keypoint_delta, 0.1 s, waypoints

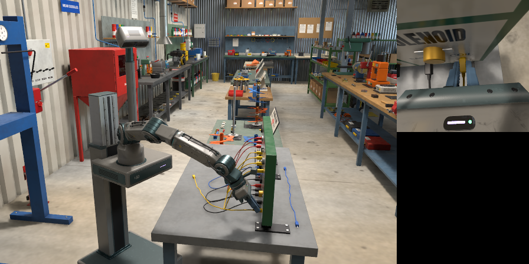R 240 685 1257, 60 79 -10, -16 0 -99, 12. Base. Camera 773, 0 28 96, 100 0 0

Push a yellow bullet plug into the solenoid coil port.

R500500500501500510499500490 B500500500
